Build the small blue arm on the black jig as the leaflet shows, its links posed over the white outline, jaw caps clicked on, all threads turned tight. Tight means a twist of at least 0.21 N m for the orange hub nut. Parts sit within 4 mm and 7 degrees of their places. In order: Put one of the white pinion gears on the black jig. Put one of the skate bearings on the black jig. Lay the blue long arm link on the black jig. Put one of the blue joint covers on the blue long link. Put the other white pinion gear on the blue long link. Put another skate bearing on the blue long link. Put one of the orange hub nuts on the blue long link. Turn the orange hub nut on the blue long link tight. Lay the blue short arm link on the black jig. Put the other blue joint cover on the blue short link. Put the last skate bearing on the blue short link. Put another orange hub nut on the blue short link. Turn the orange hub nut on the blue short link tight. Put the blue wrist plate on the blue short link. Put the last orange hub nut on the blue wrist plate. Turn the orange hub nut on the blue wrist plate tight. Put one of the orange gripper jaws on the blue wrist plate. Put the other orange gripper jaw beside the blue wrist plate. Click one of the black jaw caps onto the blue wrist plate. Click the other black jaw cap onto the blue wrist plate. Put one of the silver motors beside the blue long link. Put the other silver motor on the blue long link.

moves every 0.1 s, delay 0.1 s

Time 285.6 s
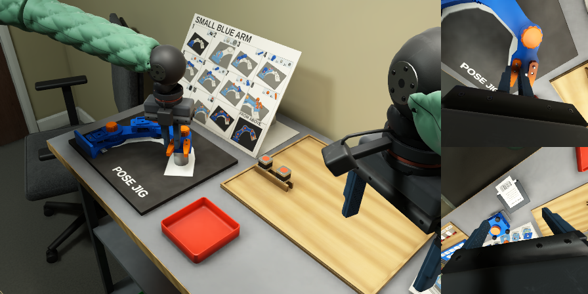C535 R551593332500600500458500591110e574568211 L473647458500600500598500481015e354563491

L499500499500500500510
L499498499500500500508
L499495499
L499489499500499500500
L502481500500496500500
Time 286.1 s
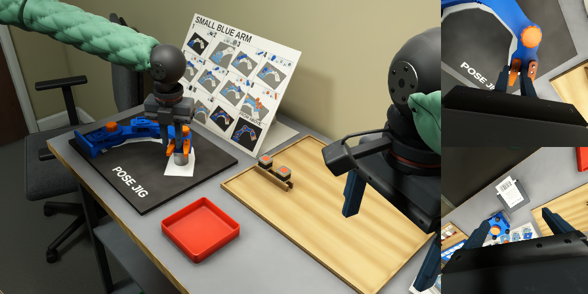C535 R551593332500600500458500591110e574568212 L473646458500600500598500482023e354563491

L506476500500492500505
L515481500500482500500e519489500
L523491501500473500500e530489500
L529496501500465500500e537491500
